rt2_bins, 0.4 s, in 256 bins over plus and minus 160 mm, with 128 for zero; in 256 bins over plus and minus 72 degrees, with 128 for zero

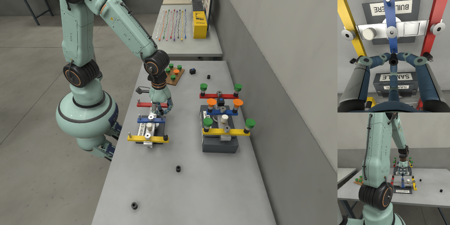R 355 -122 142, 0 0 -100, 55 84 0, 16, tips 0 -16 146, 14 8 146, -14 8 146. Base. Camera 451 -675 723, -8 68 -73, 100 8 -3

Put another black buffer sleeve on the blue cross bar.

0 128 128 126 128 128 128 253 128 128 128 128 128 128 128 128 128 128 128 128
